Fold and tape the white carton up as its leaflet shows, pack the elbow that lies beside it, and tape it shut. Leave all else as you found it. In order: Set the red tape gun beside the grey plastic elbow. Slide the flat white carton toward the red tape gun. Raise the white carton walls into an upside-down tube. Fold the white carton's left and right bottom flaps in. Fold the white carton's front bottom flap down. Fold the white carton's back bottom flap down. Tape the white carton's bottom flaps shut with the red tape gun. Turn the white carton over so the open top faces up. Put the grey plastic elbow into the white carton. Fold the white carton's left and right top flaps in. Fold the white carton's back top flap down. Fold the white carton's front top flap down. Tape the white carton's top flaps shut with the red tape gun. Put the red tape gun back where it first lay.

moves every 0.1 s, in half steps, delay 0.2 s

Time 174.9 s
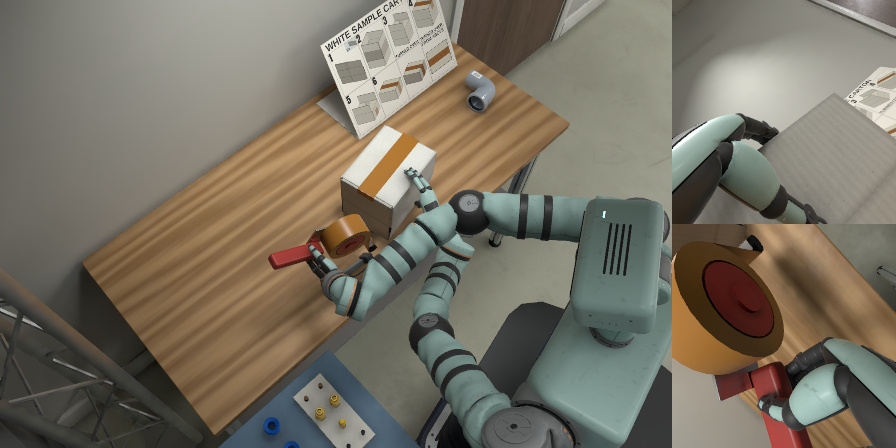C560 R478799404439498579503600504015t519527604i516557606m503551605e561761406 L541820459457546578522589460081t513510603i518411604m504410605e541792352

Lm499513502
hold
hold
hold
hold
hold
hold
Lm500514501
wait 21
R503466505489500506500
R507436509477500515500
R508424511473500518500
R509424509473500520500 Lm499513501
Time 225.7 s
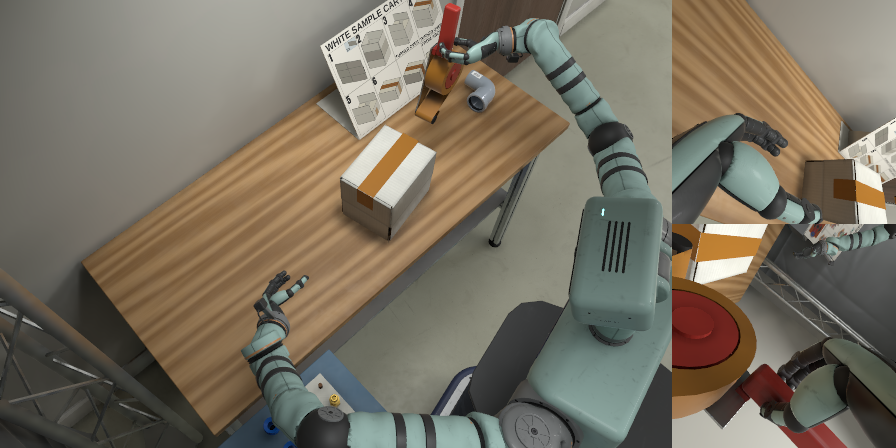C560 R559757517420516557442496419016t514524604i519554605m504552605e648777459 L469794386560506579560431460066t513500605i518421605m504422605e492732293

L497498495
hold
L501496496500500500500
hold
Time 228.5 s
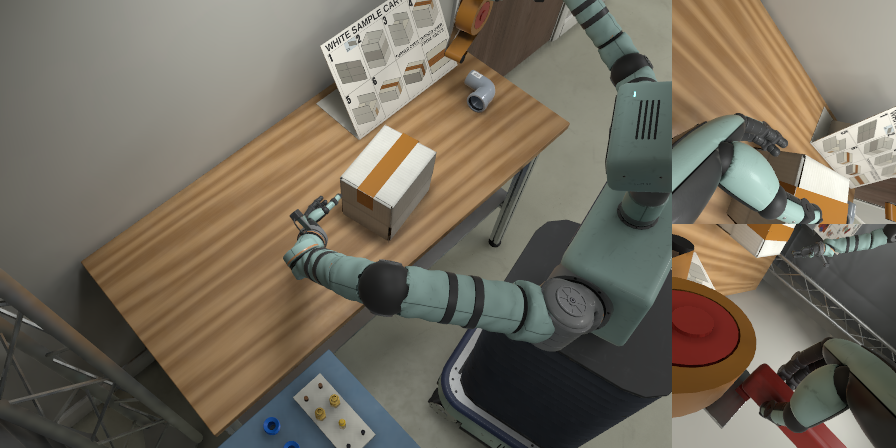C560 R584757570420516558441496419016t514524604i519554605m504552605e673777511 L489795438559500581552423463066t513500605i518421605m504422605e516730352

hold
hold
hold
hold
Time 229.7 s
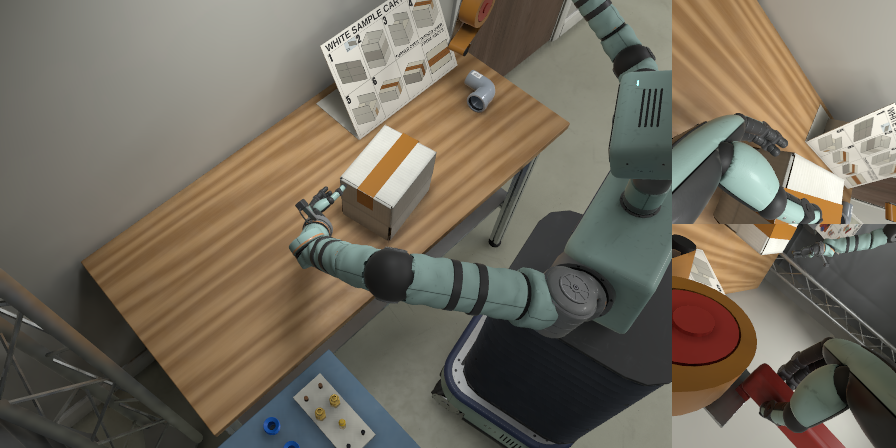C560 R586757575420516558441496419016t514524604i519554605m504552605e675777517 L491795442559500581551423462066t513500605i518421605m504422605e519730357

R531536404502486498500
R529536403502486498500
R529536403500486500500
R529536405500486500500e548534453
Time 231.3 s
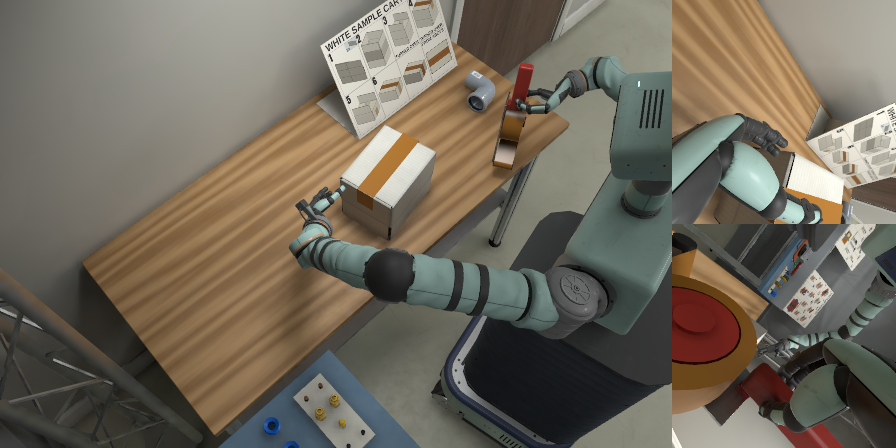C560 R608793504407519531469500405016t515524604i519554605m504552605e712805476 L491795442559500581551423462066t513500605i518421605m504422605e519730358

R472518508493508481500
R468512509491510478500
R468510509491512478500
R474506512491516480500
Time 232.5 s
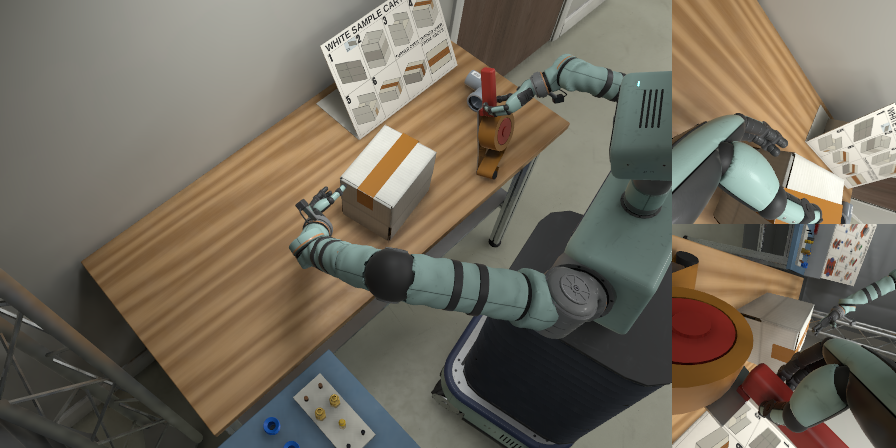C560 R592806514436559549439499421016t515524604i519554605m504551605e703794497 L491795442559500581551423462066t513500605i518421605m504422605e519730358

R505506523486526488500
R508508526485528490500
R508508528485528490500
R508510526485528490500e485504506
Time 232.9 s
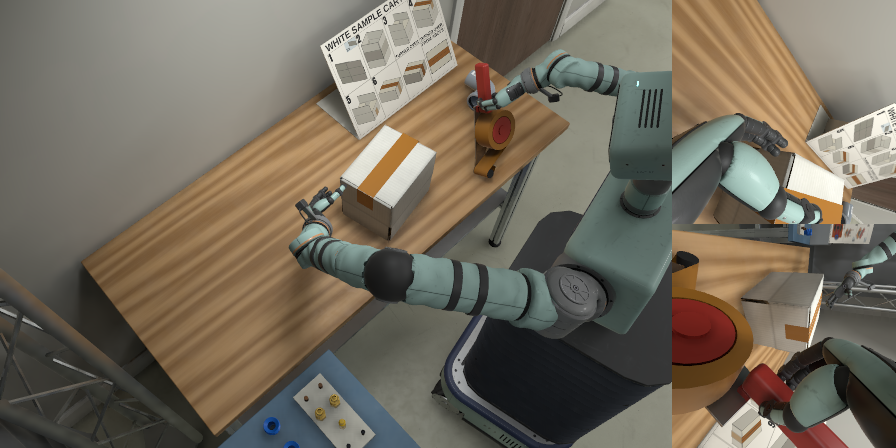C560 R591809519453570553425499434016t515524604i518554605m504551605e698792502 L491795442559500581551423462066t513500605i518421605m504422605e519730358

R508510526487528490500
R508510526485528490500
R510508526485528490500t498526489
R518512525485526492500
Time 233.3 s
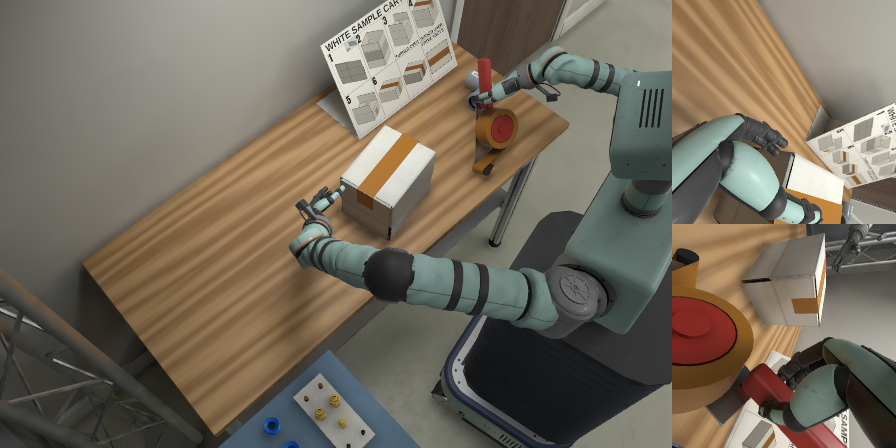C560 R593812526470579553412498452016t515524604i518554605m504551605e696792503 L491795442559500581551423462066t513500605i518421605m504422605e519730358

R525516520483526495500
R529518519483526495500
R529518519483526495500
R529518521483526495500
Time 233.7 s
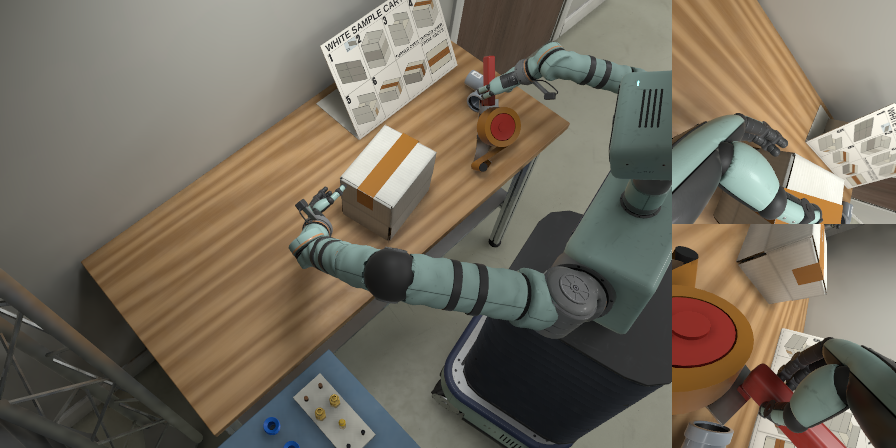C560 R597816532485587546404498472016t514524604i518554605m504552605e695791504 L491795442559500581551423462066t513500605i518421605m504422605e519730358

R527518520481524495500
R527518520481524495500
R529520519483526495500e503506494
R537524512482526499500
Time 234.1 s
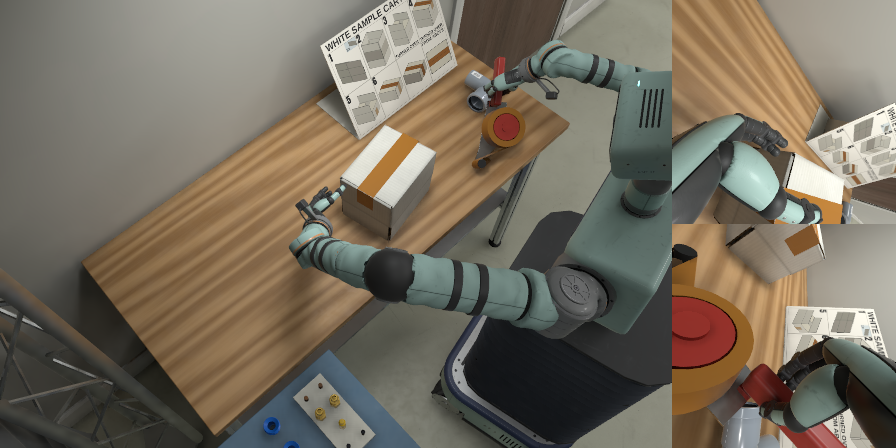C560 R604822536495594535400498491016t514524604i518554605m504552605e697790503 L491795442559500581551423462066t513500605i518421605m504422605e519730358

R542526506480528501500
R544528503479528503500
R544530503479526503500
R544530503477526503500
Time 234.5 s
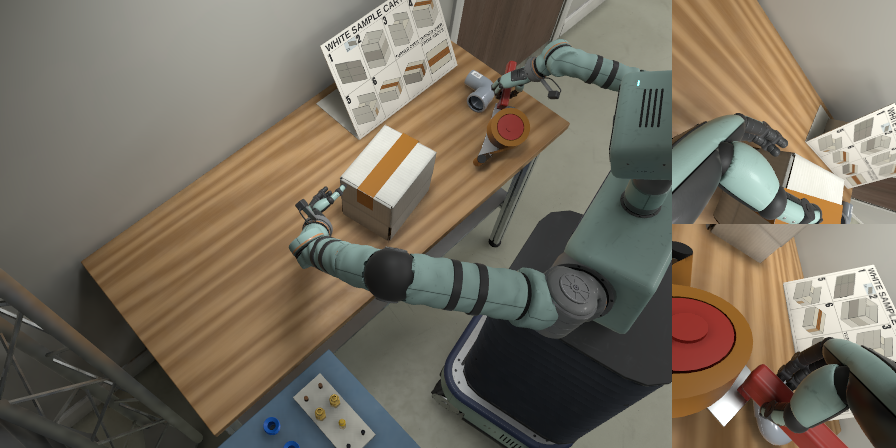C560 R611828539502598520401499512017t514524604i518554605m504552605e701791500 L491795442559500581551423462066t513500605i518421605m504422605e519730358

R542528502477526503500
R526526504481516503500
R509522505485506504500
R503520507487500504500
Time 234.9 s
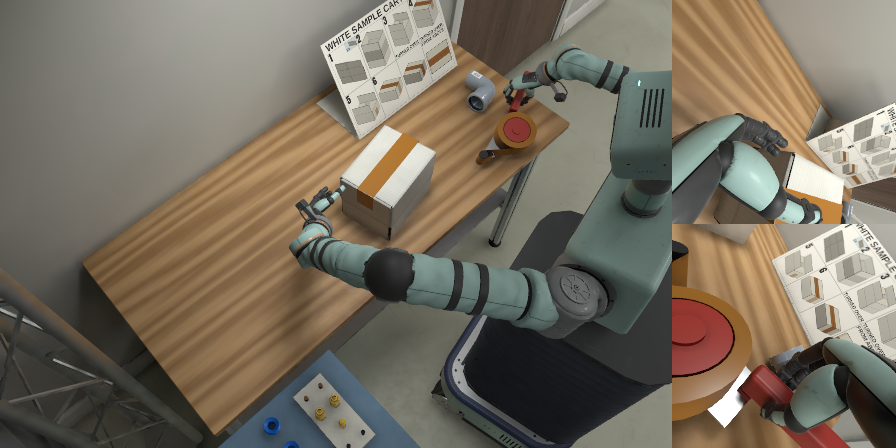C560 R621836540501600503405500532017t513524604i519553605m504552605e706793495 L491795442559500581551423462066t513500605i518421605m504422605e519730358

R505520507487498504500
R505520505485500504500
R503518505487500504500
R502510502494500501500
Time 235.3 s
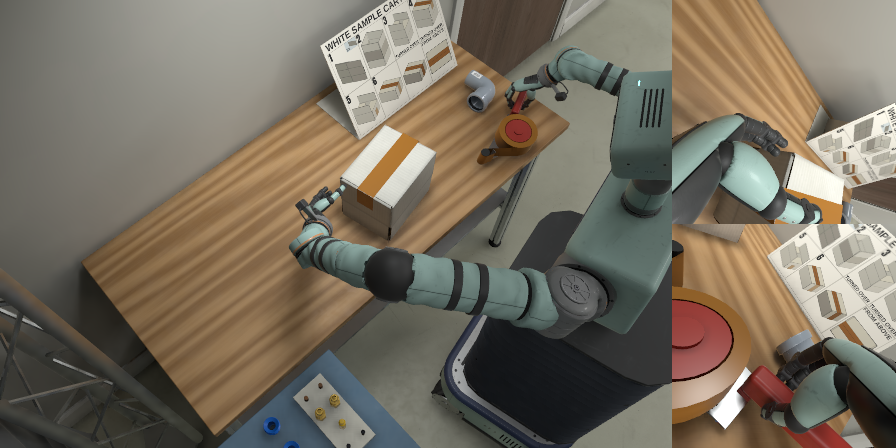C560 R622842541497600491406500534017t512524604i519553605m504552605e704795495 L491795443559500581551423462066t513500605i518421605m504422605e519730358

R502500498498500500500
hold
hold
R500496498
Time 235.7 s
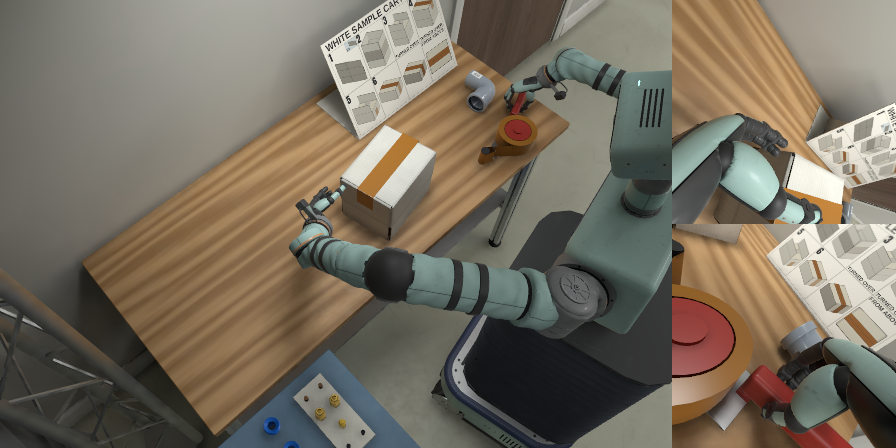C560 R622845542495599485406500534016t512524604i519553605m504553605e703796495 L491795443559500581551423462066t513500605i518421605m504422605e519730358

hold
Rt501514496i499492498m500496499
Rt501500500i500499500m500499500
Rt500499500i500501500m500501500
Rt500499500i500501500m500501500
Rt500499500i500502500m500502500
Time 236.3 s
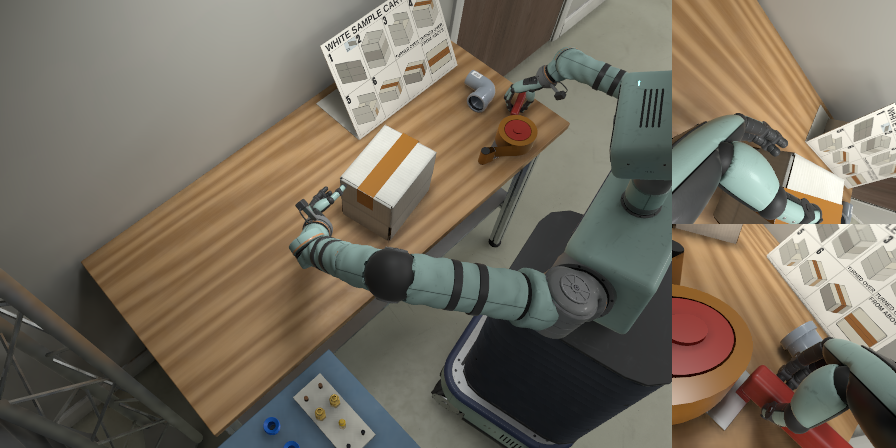C560 R622845542495599485406500534018t512523604i518554605m504553606e703796495 L491795442559500581551423462066t513500605i518421605m504422605e519730358

Rt500498500i500502500m500503500
Rt500492500i500509500m500509500
R500498498t500488500i500514500m500514500
Rt500488500i499514500m500514500
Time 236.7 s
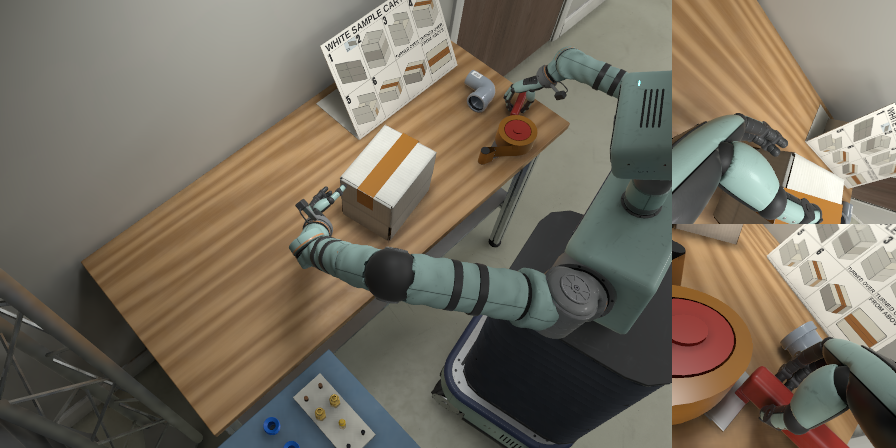C560 R622845542495599485406500534023t512521605i518556605m504555606e703796495 L491795442559500581551423462066t513500605i518421605m504422605e519730358

Ri499507500
hold
Ri500501500
hold
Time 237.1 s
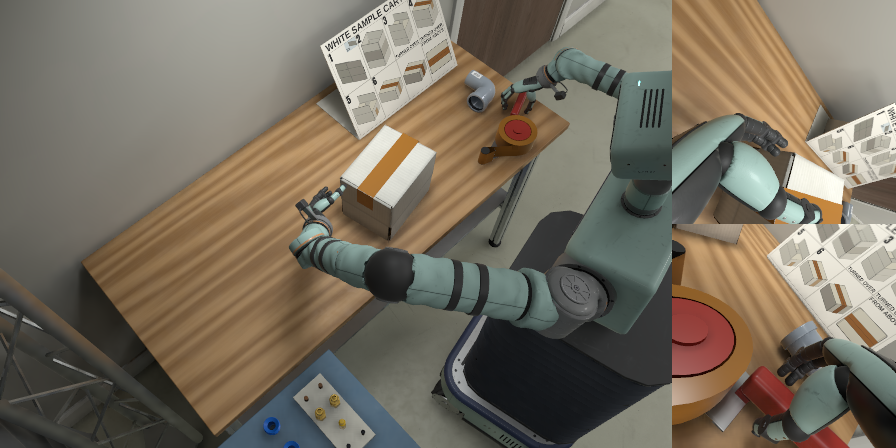C560 R622845542495599485406500534050t512509605i518571605m504571606e702796495 L491795442559500581551423462066t513500605i518421605m504422605e519730358

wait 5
R502472498
R502428498
R499404496
R491404493e508454524
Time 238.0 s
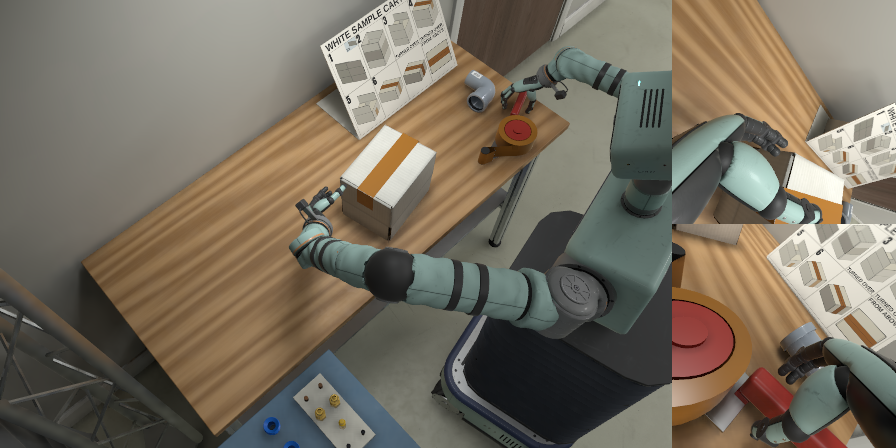C560 R622843542495599485406500534052t512507605i518572605m504572606e703795496 L491795442559500581551423462066t513500605i518421605m504422605e519730358

R481418491492502501500t500494500i500506500m500506500
R469438489480510501500t500493500i500507500m500507500
R457458487471516502500
R450470486469516501500
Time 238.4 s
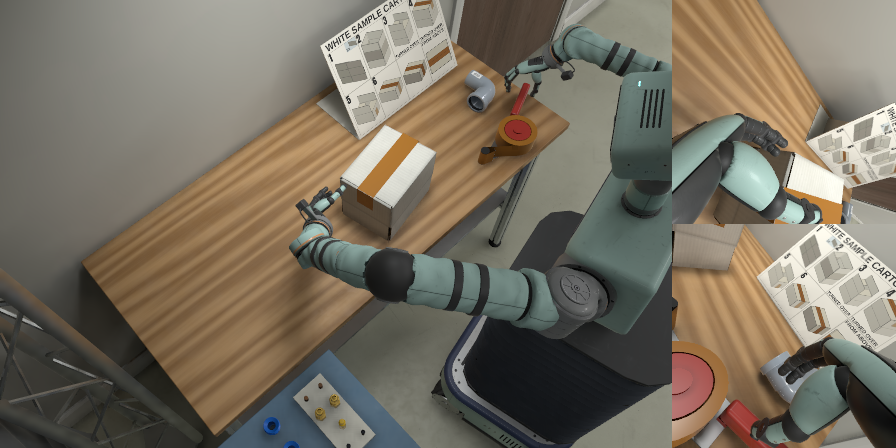C560 R620824541495598483406501535055t512506605i518573605m504573606e705784501 L491795442559500581551423462066t513500605i518421605m504422605e519730358

R448474484470516499500
R448476482470516499500
R448476482469516501500
R446476482469518501500
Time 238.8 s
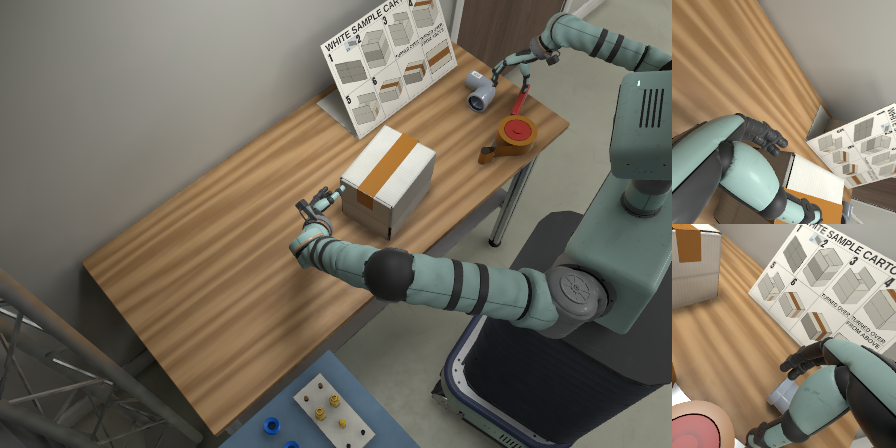C560 R609817538492592462411510545066t512500605i518579605m504579606e698779508 L491795443559500581551423462066t513500605i518421605m504422605e519730358

R446478482472518500500
R448478482471516502500
R446478482469516501500
R446478482470518499500
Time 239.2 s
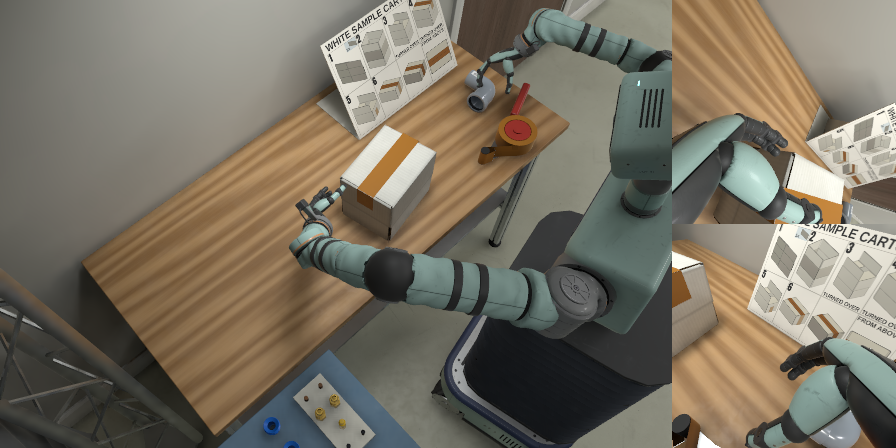C560 R597812533486581443418522552066t512500605i518579605m504579606e688778513 L491795442559500581551423462066t513500605i518421605m504422605e519730358

R448478482472518500500
R448478480471516502500
R448478480469516501500
R448480482469518501500
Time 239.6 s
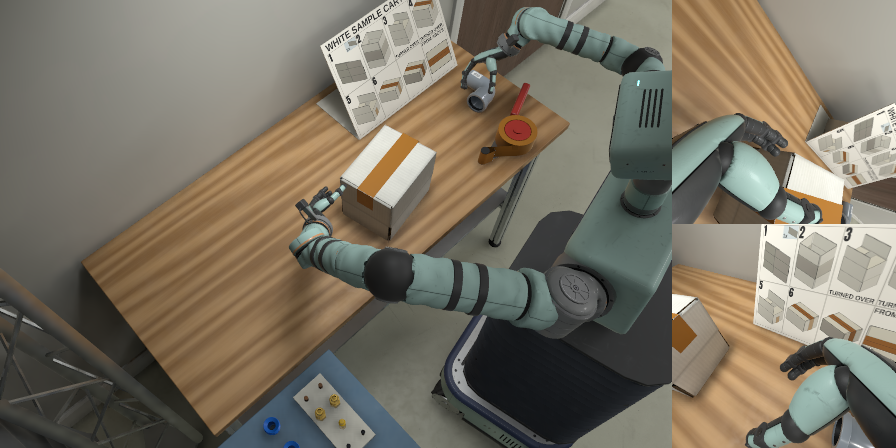C560 R585807529478566428425536556066t512500605i518579605m504579606e679779515 L491795442559500581551423462066t513500605i518421605m504422605e519730358

R448478482471518502500
R448478480472518500500
R448480480470518499500
R449480478469516501500
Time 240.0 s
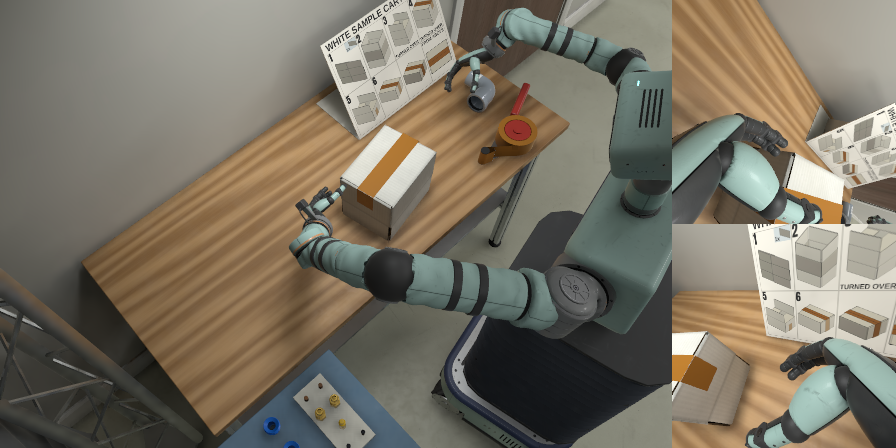C560 R573802525468548418432548555066t512500605i518579605m504579606e670780517 L491795442559500581551423462066t513500605i518421605m504422605e519730358

R449480478471516502500
R447478480472518500500
R448478480470518499500
R449478478469518501500
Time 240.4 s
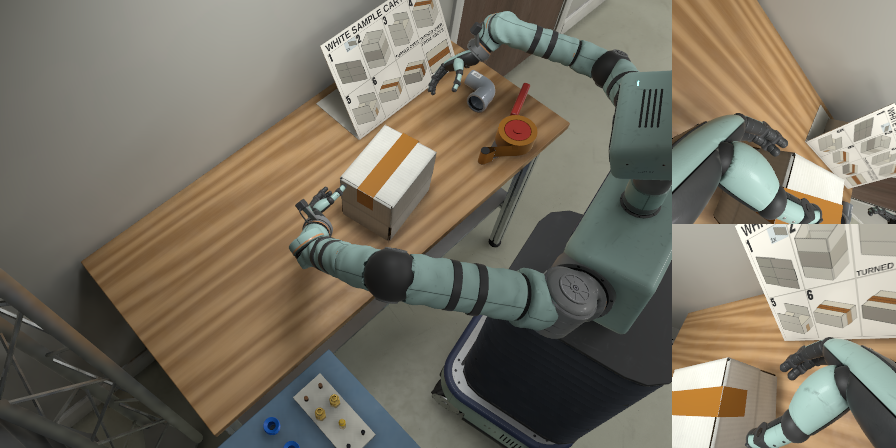C560 R560798520458528414439561550066t512500605i518579605m504579606e662781516 L491795442559500581551423462066t513500605i518421605m504422605e519730358

R449480478470518499500e459516490
R449480478470518499500e459514490
R460482484478514501500
R483490491
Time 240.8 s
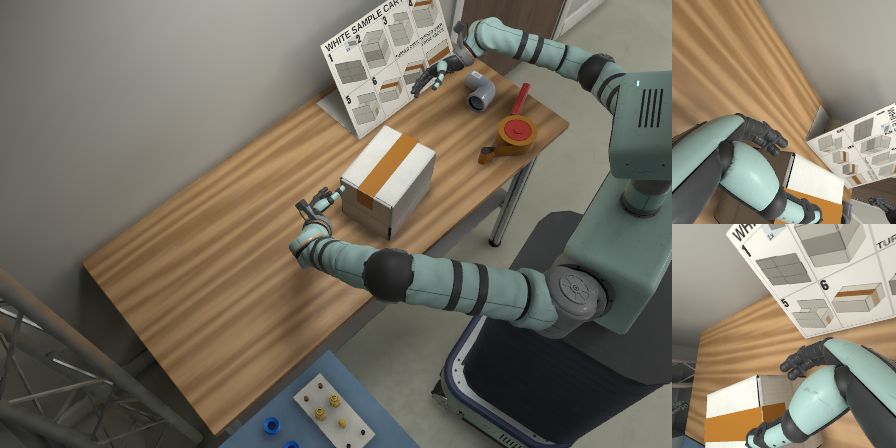C560 R548793516446509416446573542066t512500605i518579605m504579606e654783515 L491795442559500581551423462066t513500605i518421605m504422605e519730357

hold
hold
hold
hold
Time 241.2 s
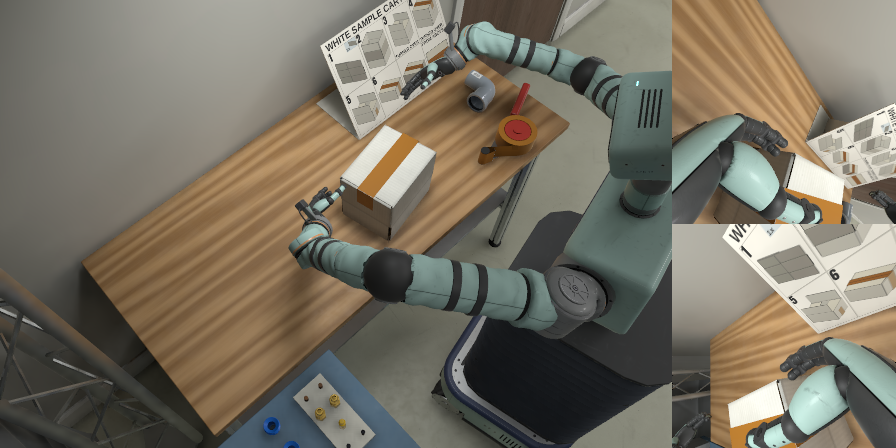C560 R542791514441500419448577538066t512500605i518579605m504579606e650784514 L491795442559500581551423462066t513500605i518421605m504422605e519730357

R502498500
hold
R502498500
hold
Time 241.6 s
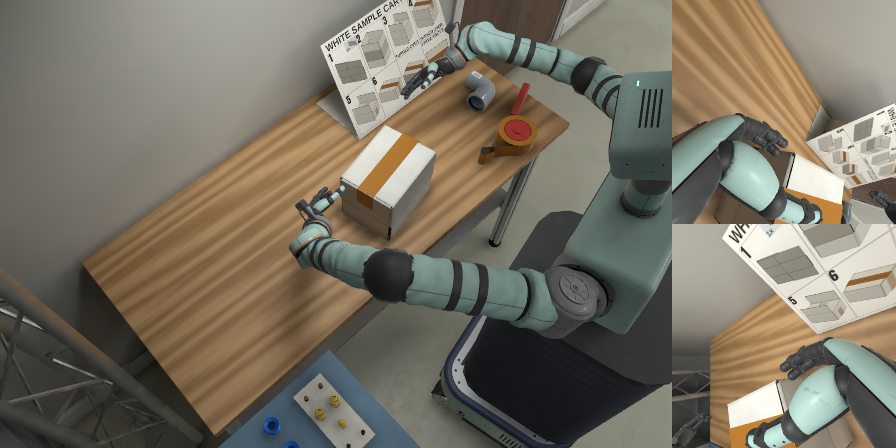C560 R543791514441500419448577538066t512500605i518579605m504579606e650784514 L491795442559500581551423462066t513500605i518421605m504422605e519730357

R502496498
hold
L502496500
L501496506504498503500
L499496520507496507500
L497496534508492511500
L493496543512486514500e493532503
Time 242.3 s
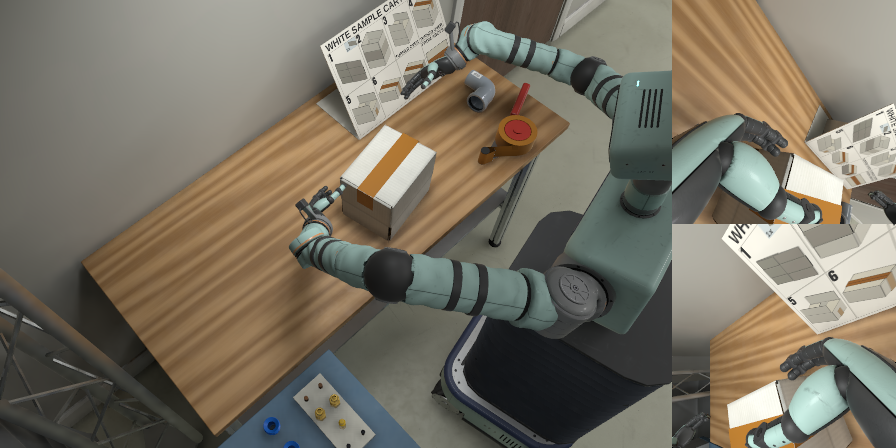C560 R543791514441500419448577538066t512500605i518579605m504579606e650784514 L491795443558499581552424462066t513500605i518421605m504422605e518731358

L488494551514482516500e492542501
L482492552511478518500e492546499
L478490551510472516500e492552497
L471492544504468513500e493558495
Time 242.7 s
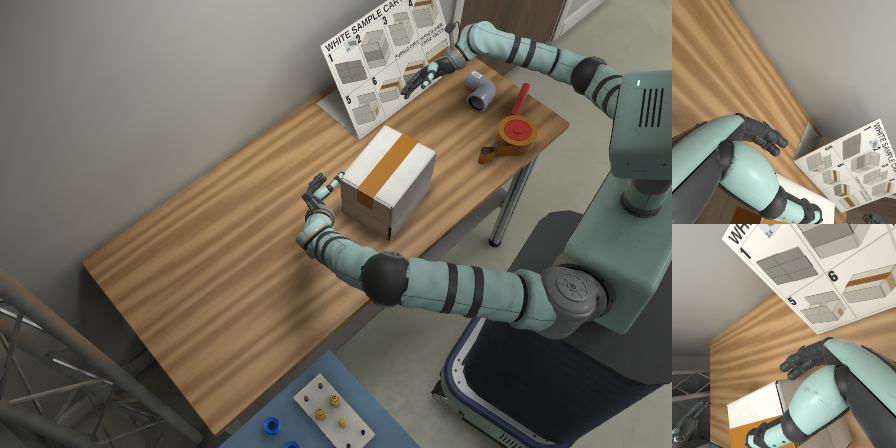C560 R543791515441500419448577538066t512500605i518579605m504579606e650784514 L489794453551498586563433461066t513500605i518421605m504422605e517736358

L469494532497468508500
L469498517492470501500
L471500504487474494500e500568484
L476504486482482485500e503566480
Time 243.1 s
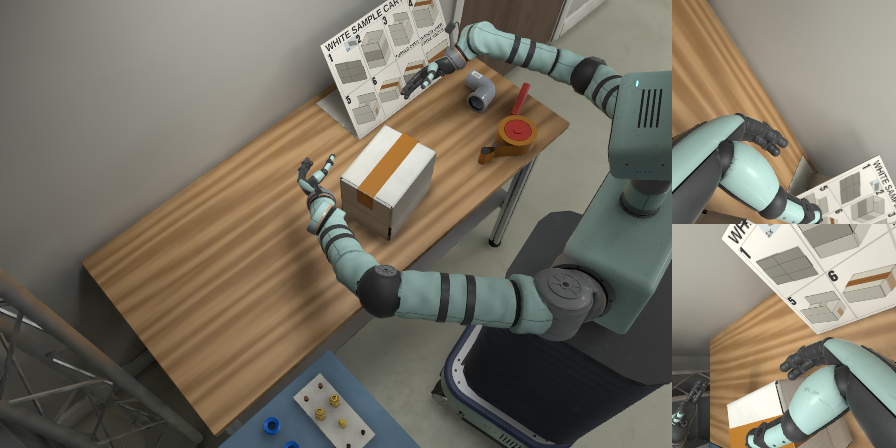C560 R543792514441500419448577538066t512500605i518579605m504579606e651784514 L482794463532500595576440475066t513500605i518421605m504422605e516747356

L484504473481492481500e505562479
L496500461483504479500e506560477
L504492450489514478500e508558473
L511484443495520481500e513556468
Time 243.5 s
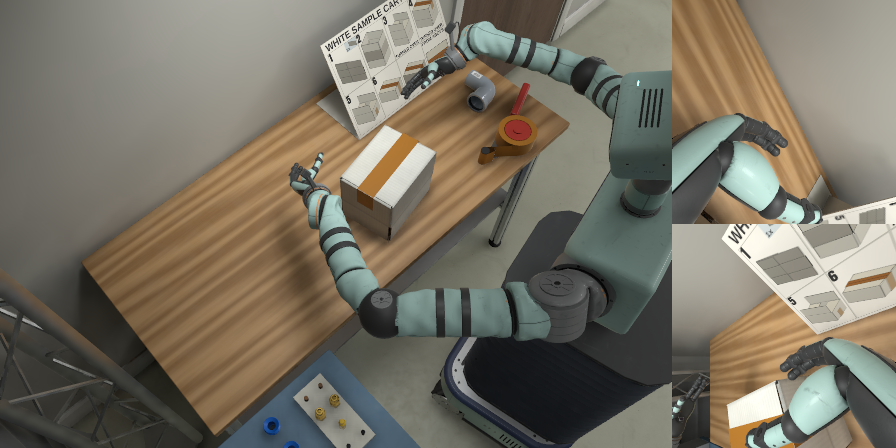C560 R543792514441500419448577538066t512500605i518579605m504579606e651784514 L476795462520511597572431493066t513500605i518421605m504422605e516761351

L514476435500526484500e515550470
L515472431506530489500e514544472
L513468431511530494500e514538474
L512468433513528496500e514532478
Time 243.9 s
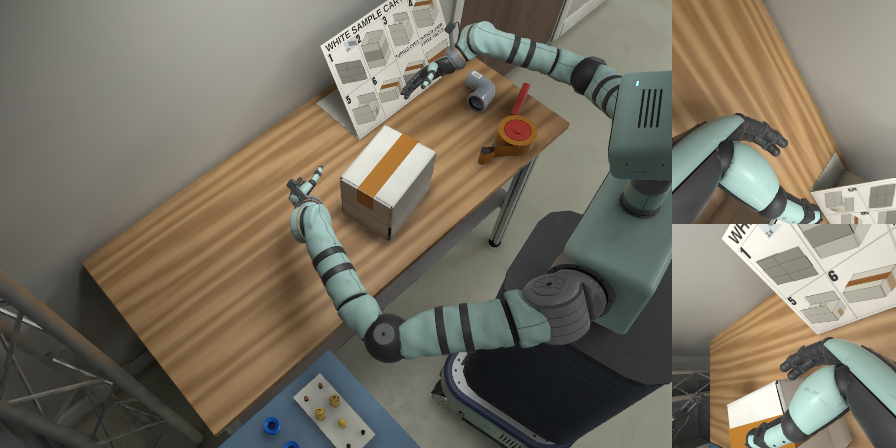C560 R543791514441500419448577538066t512500605i518579605m504579606e651784514 L478793449535512593560421488066t513500605i518421605m504422605e519772343

L510470439512524500500e513526484
L508476451512518502500e510520487
L508482465510514504500e507514493
L505488481506508503500
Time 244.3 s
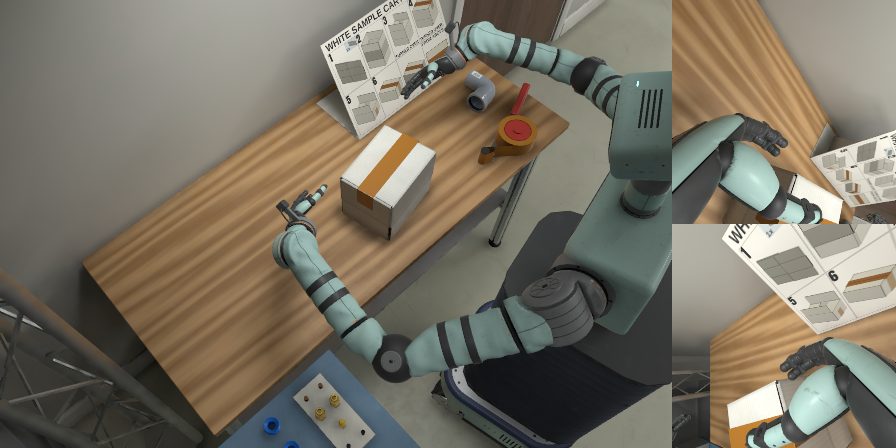C560 R543791514441500419448576538066t512500605i518579605m504579606e650784514 L481786434553503585553421470066t513500605i518421605m504422605e522779337

L503494492
hold
hold
hold
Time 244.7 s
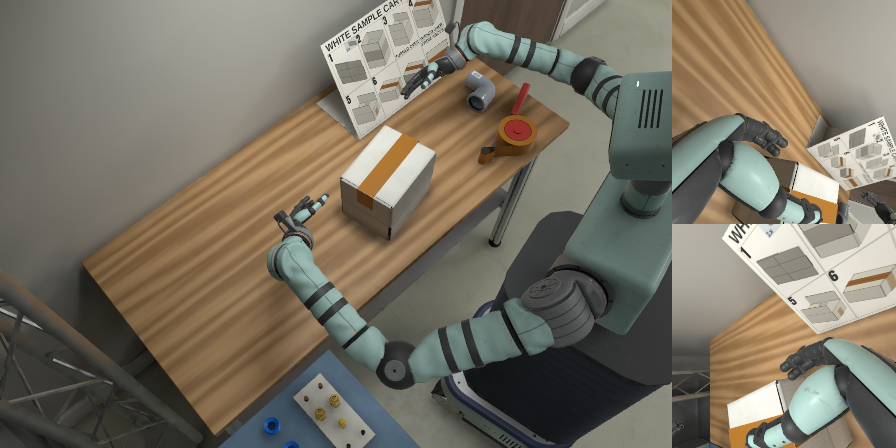C560 R543791514441500419448577538066t512500605i518579605m504579606e650784514 L482784429558500581553423463066t513500605i518421605m504422605e523781335

hold
L502496500
L504496503
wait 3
R501506496511498510500 L509510507508500511500
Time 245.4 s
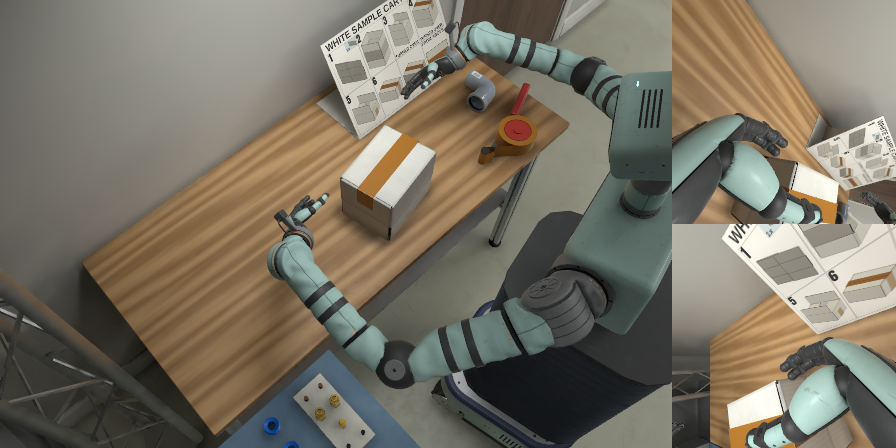C560 R543791514441500419448577538066t512500605i518579605m504579606e650784514 L482784430558500581552423463066t513500605i518421605m504422605e523781335

R499514492522496518500 L516524515517500521500
R500518490527496520500 L518528517520500525500
R500518490527496520500 L518528517520500527500
R500518490525496520500 L518530517520500525500
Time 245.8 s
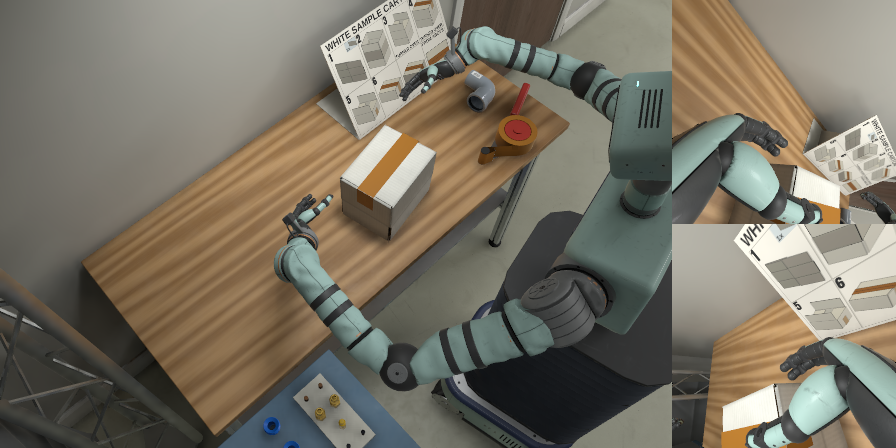C560 R542794513443504418441567545066t512500605i518579605m504579606e651787513 L484788432558500581560432457066t513500605i518421605m504422605e525786335

R499518492527496520500 L518530517520500525500
R499518492527496520500 L517528519518500525500
R500518490525496520500 L517528519518500525500
R500518490525496520500 L518530517520500525500
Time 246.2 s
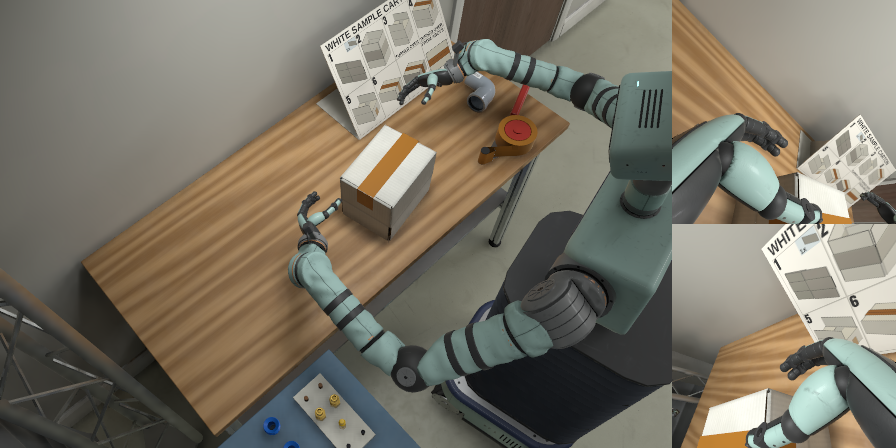C560 R542799512444513418430547554066t512500605i518579605m504579606e652793510 L487795436559500581572453448066t513500605i518421605m504422605e531797337

R499518492527496520500 L518530517520500525500
R500518490527496522500 L518530517520500525500
R500518490525496520500 L519528519520500525500
R500518490525498520500 L519530519518500525500
